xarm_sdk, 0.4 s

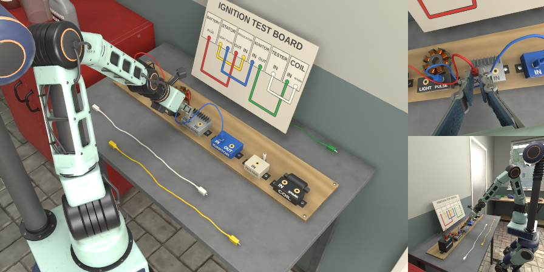R 462 309 99, 56 18 -81, 31 -95 0, 12. Base. Camera -77 -603 1123, 38 56 -74, 83 -55 0
arm.set_servo_cartesian([462.2, 308.5, 99.5, 179.9, -36.0, 18.2])
arm.set_gripper_position(72)
base.move(0.0, 0.0, 0.0)

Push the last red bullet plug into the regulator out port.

arm.set_servo_cartesian([465.9, 308.9, 80.4, 179.7, -36.9, 18.3])
arm.set_gripper_position(0)
